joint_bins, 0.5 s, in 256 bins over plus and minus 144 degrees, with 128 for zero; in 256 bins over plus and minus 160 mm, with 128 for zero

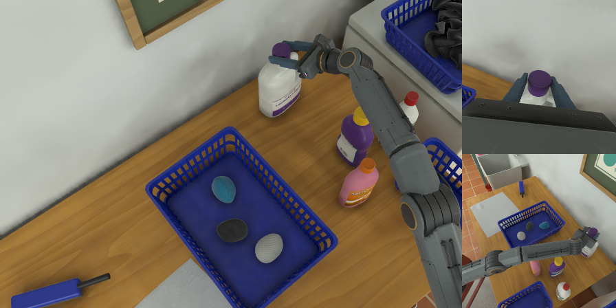R joints -27 57 36 51 41 -60, 909 574 271, 43 78 -45, 88 -48 1, 60. Torso joints 499. Camera 3 482 1393, 43 15 -89, 17 -98 -8

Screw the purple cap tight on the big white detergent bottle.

128 128 129 129 127 127 94 128
